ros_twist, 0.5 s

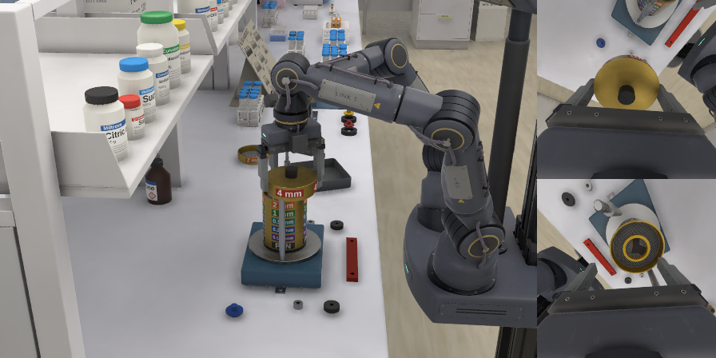R 459 85 235, -1 0 -100, 89 -45 -1, 110. L 455 301 329, 0 0 -100, -89 -46 0, 106. Base. Camera 365 1584 937, 10 -90 -43, -99 -10 -1

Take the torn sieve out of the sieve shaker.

right_twist: {linear: {x: 0.041, y: 0.009, z: 0.000}, angular: {x: -0.01, y: 0.01, z: 0.01}}
right_gripper: {position: 0.110}
left_twist: {linear: {x: -0.001, y: 0.004, z: 0.001}, angular: {x: 0.00, y: 0.00, z: 0.00}}
left_gripper: {position: 0.092}
cmd_vel: {linear: {x: 0.000, y: 0.000}, angular: {z: 0.000}}
